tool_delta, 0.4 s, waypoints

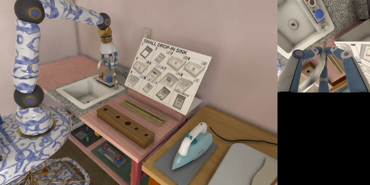R -125 427 1001, 14 98 14, 97 -11 -22, 7, tips 0 -13 146, 9 6 145, -10 5 146. Base. Camera 1340, 3 51 86, 100 -6 0

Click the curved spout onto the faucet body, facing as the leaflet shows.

R598420525512484500507t500521487i476486482m527483478
